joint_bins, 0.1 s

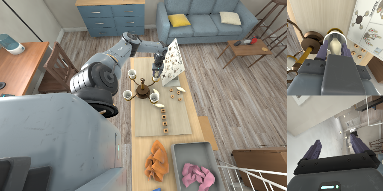R joints -20 138 -18 126 57 -50 26, 579 -395 1560, 98 -5 18, 18 24 -95, 94. L joints 32 69 -58 51 -60 1 150, 342 682 989, 0 0 -100, 99 -12 0, 46. Torso joints 689. Base. Head 85 63. Camera 165 62 1802, 4 44 -89, 100 -9 0

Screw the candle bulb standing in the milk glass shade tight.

128 128 128 128 128 128 128 255 128 128 128 127 128 128 128 113 128 128 128 128 128 128
